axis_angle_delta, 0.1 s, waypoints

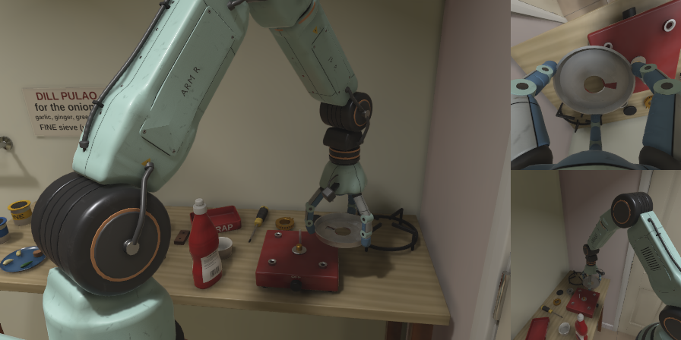R 421 -221 125, 0 0 -100, 65 76 0, 114, tips 0 -68 147, 55 31 147, -55 31 147. Base. Camera -361 -308 598, 87 30 -40, 31 -95 -5

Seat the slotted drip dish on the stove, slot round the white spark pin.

position: 0.4 5.4 0.0; rotation: 0.00 0.00 -1.00 41.7; gripper: 9.9; thumb: 0.0 1.1 0.2; index: -1.8 -0.9 0.1; middle: 1.8 -0.9 0.1
base: -0.1 0.0 0.0
